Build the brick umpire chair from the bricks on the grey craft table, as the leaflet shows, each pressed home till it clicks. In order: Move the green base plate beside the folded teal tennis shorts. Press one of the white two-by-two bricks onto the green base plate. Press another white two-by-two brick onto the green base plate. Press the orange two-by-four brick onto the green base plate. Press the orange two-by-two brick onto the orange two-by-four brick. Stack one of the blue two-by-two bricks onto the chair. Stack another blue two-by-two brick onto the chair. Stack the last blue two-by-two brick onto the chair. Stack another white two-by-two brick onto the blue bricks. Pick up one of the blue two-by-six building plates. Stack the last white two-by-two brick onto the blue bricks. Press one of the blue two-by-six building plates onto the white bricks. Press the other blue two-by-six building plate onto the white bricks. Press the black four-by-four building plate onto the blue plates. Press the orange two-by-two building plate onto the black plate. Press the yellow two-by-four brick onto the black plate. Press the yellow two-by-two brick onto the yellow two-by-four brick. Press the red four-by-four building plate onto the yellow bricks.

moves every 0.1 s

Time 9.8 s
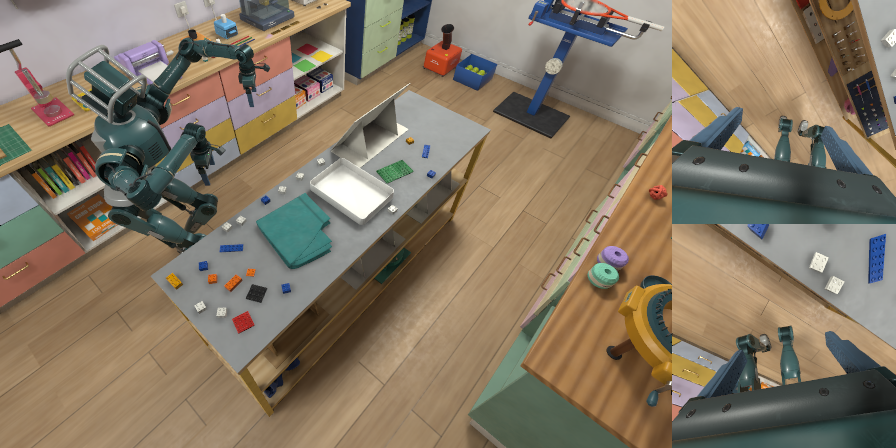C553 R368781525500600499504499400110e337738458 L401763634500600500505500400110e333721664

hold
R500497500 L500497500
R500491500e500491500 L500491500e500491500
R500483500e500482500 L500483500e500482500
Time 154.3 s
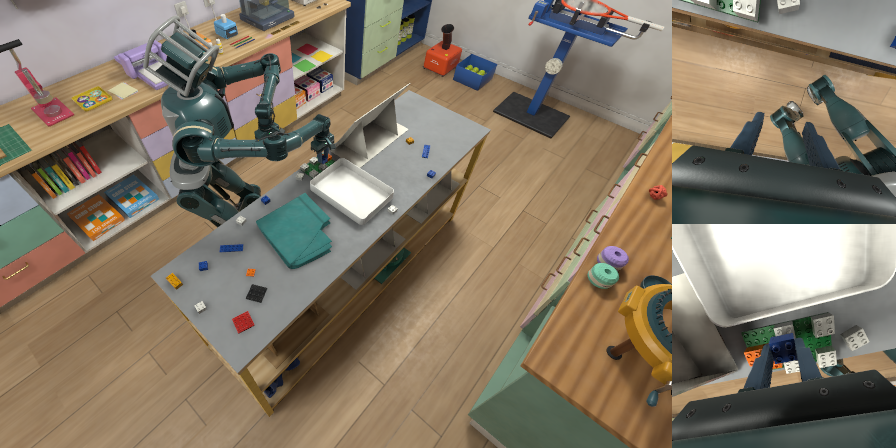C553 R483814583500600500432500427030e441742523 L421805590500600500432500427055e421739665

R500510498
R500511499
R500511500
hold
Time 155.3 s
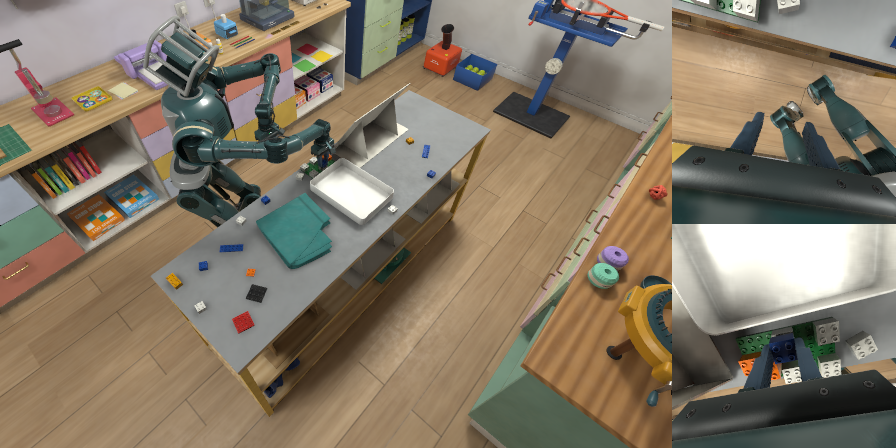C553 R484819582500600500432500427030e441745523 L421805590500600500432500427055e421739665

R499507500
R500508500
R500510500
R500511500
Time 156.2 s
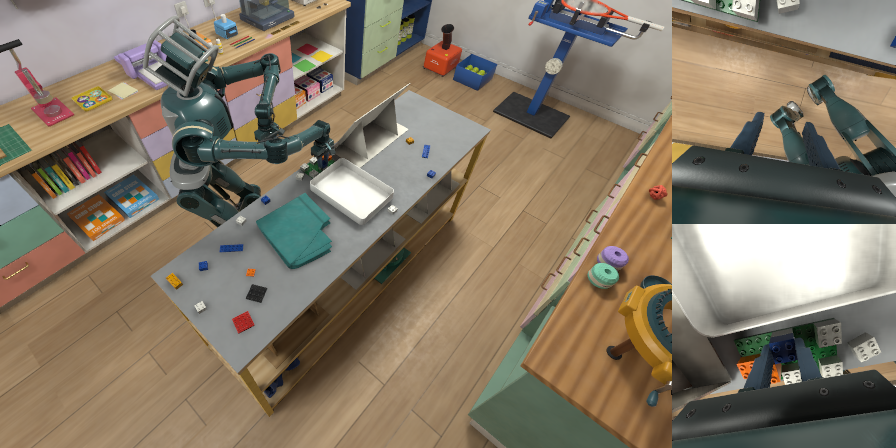C553 R484820582501600499432500427030e441746524 L421805590500600500432500427055e421739665

R499500500
hold
hold
R501498500
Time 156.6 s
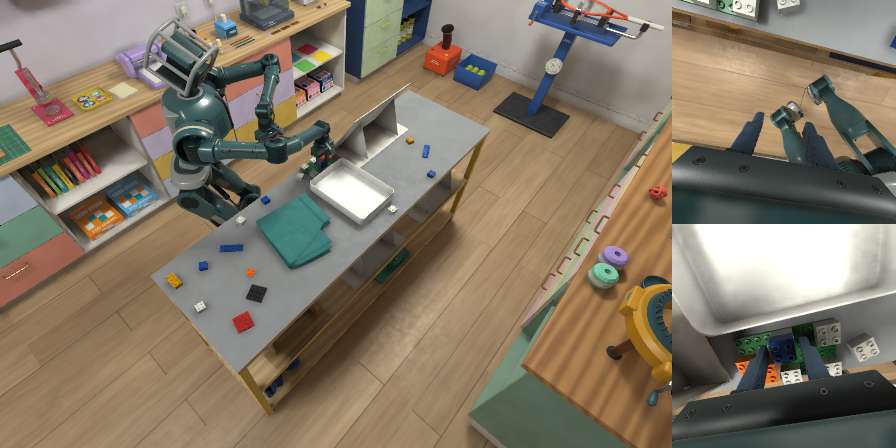C553 R483820582500600499432499426042e441746523 L421805590500600500432500427055e421739665

R501492500
R500483498500502500500
R500474487500508500500
R502468472500514500500
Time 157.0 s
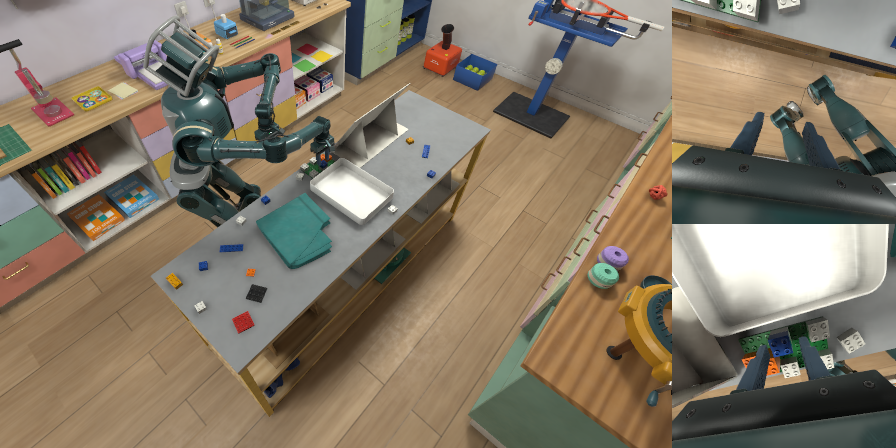C553 R484812578500600499427500432042e441742521 L421805590500600500432500427055e421739665

R503475454501519500500e491481460
R503486442500521501500
R503494437500522501500
R503497436500523500512
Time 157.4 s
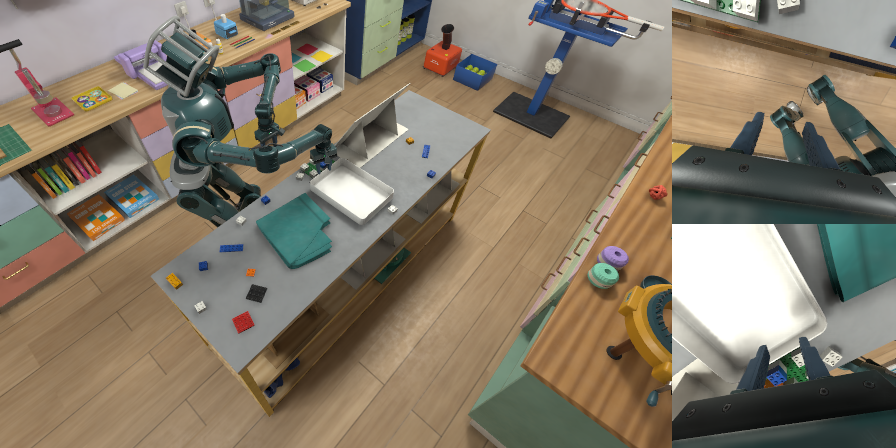C553 R486806552500600500408500460042e436736501 L421805590500600499432500427055e421739665

R503499436500522500500
R503500436500522501500
R503501435499523501500e479498468
R503501436499522500500
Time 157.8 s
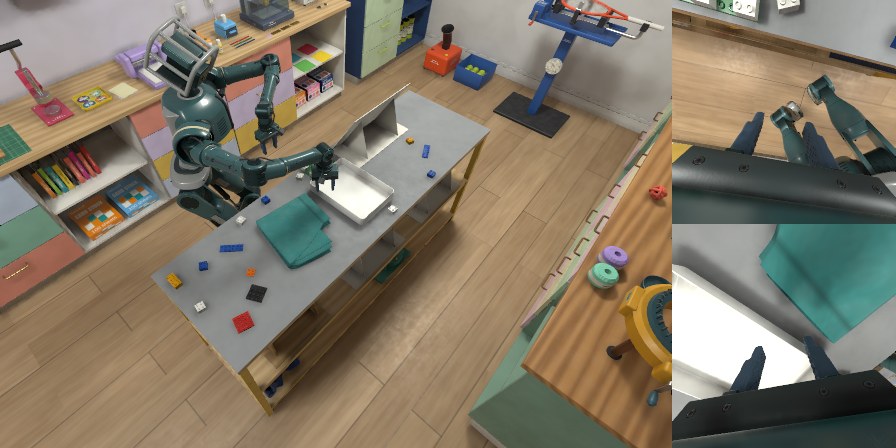C553 R487806524500600500400500493054e427736484 L421805590500600500432500427055e421739665

R503502442500520500500
R503506449500518500500
R502511461499515500500
R502513475499511500500
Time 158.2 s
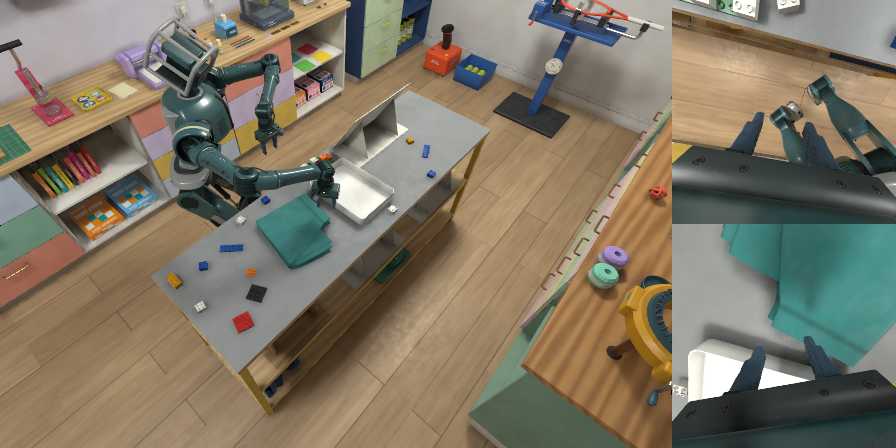C553 R488809504500600500402500519054e421738476 L421805590500600500432500427055e421739665

R501509488
R500503496500501500500
hold
hold
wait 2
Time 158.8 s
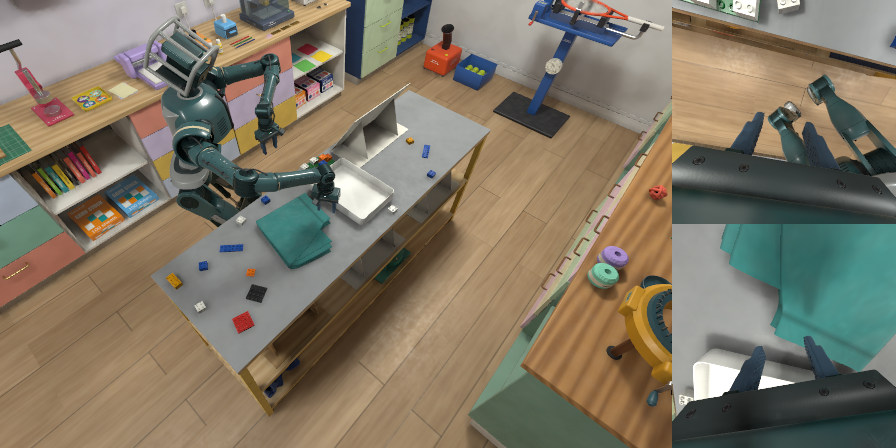C553 R489810502500600500402500522054e421739475 L421805590500600500432500427055e421739665

R500500500 B500500498
B500502492
B502504483
B503506474
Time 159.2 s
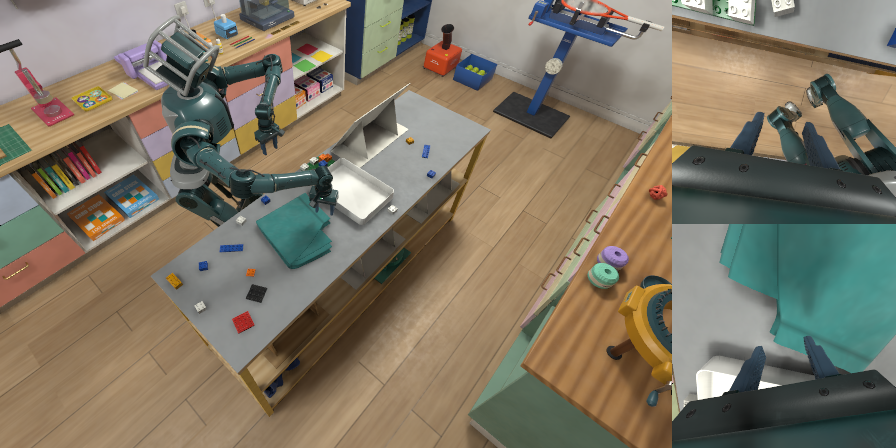C553 R486810498500600500403500525054e418739474 L421805589500600500429500429055e423739664

B504508465
B504510457
B505511450
B506513444
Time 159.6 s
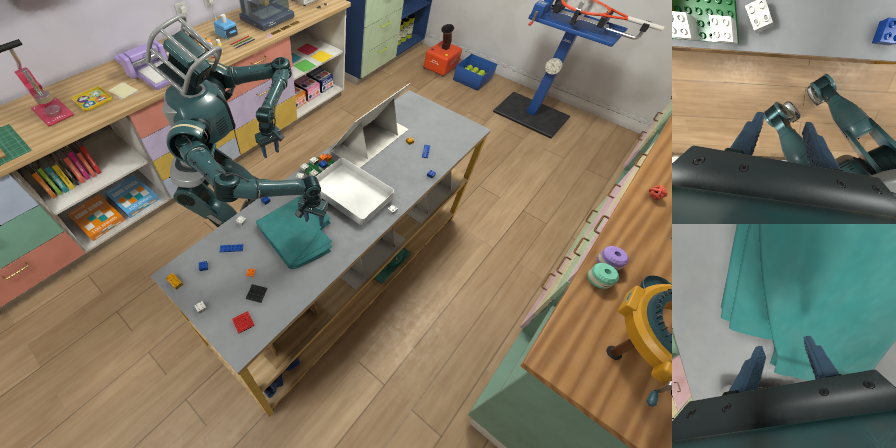C553 R476810486500600500407500536054e405739470 L423805583500600500421500438055e435739657

B507514438
B508515432
B509516427
B509517424
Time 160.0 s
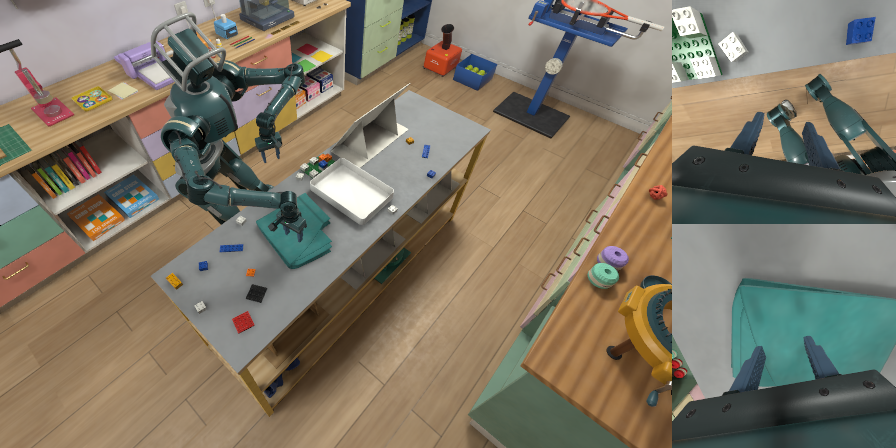C553 R453810465500600500418500557054e383739466 L424805572500600500409500458055e451739644

B509518423
B509518420
B509518421
B509518422
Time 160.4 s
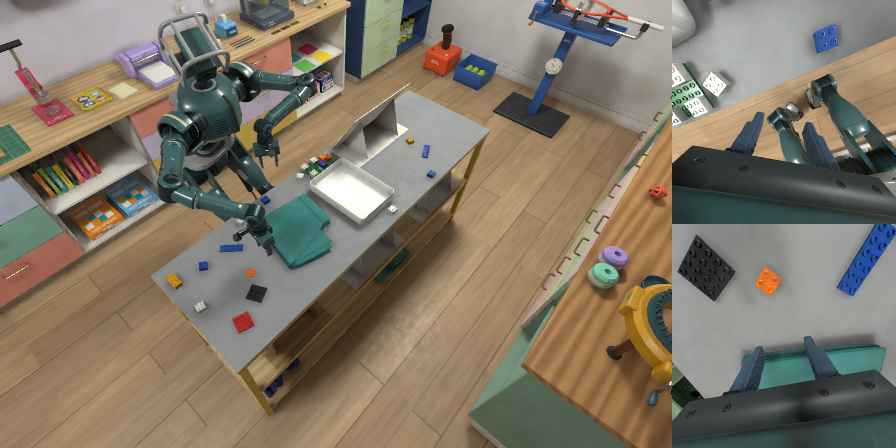C553 R428810451500600500432500573054e357739468 L423805563500600500402500479055e466739624

B509517422
B509517424
B508516430
B507515434
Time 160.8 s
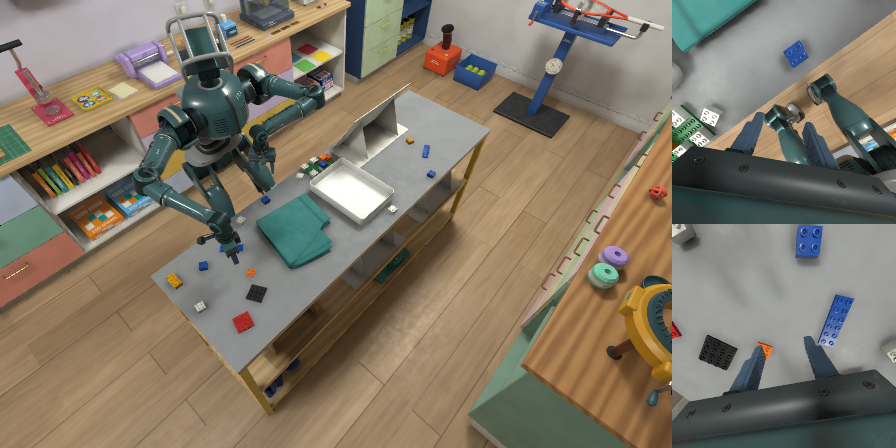C553 R396810443500600500453500588054e333739476 L419805552500600500400500505055e475739602

B507514438
B506512444
B506511451
B505509460
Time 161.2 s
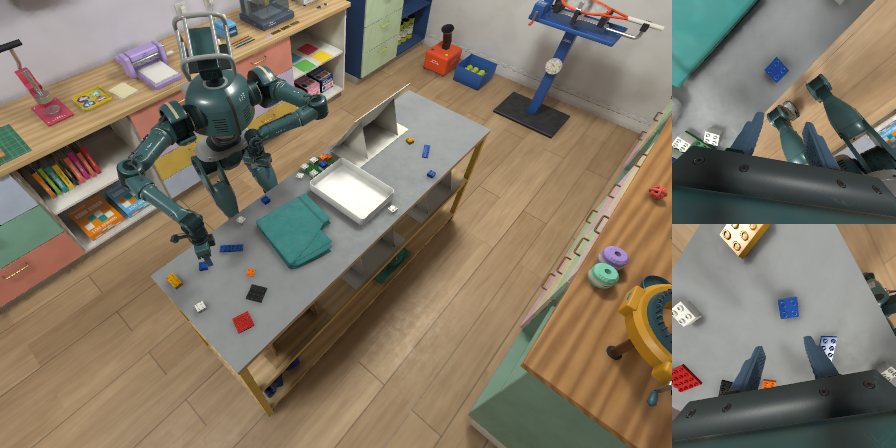C553 R376810441500600500467500594054e317739485 L415805546500600500402500519055e479739585

B503507468
B502506476
B501504485
B501502493
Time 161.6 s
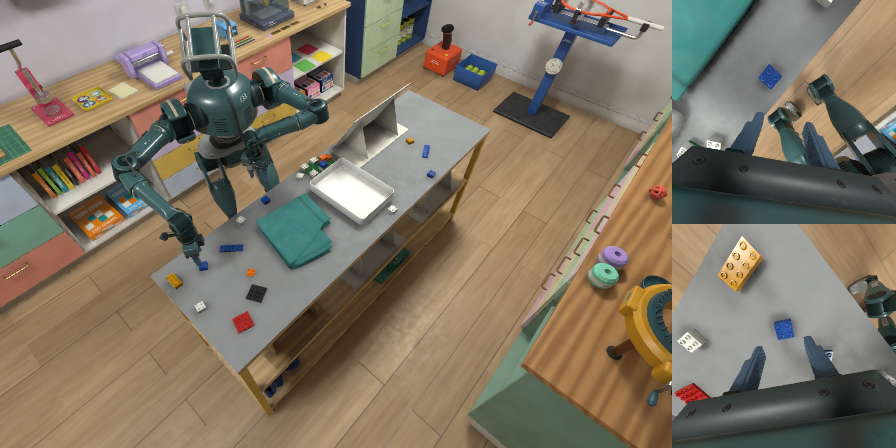C553 R365810442500600500474500597054e311739490 L413805543500600500404500527055e480739577

hold
hold
hold
hold
L503503491500509500500
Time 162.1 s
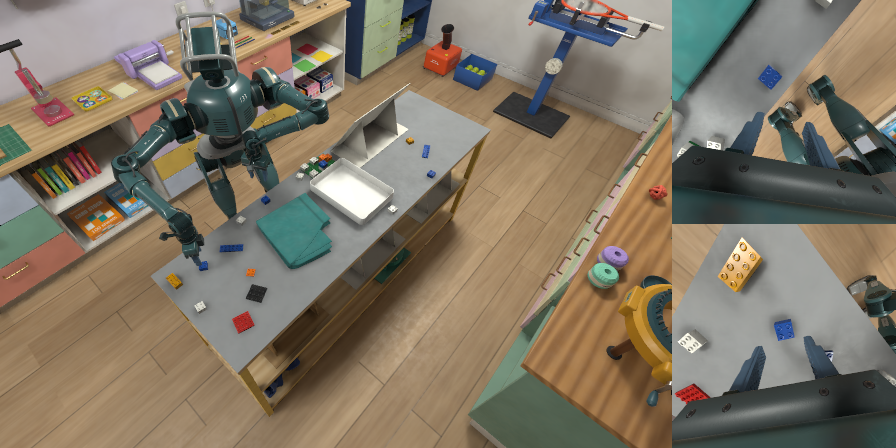C553 R365810442500600500474500597054e310739490 L413805543500600500404500527055e480739577

L507507482500518500500
L509517477500524500500
L510525475500527500500
L508526479499523500500
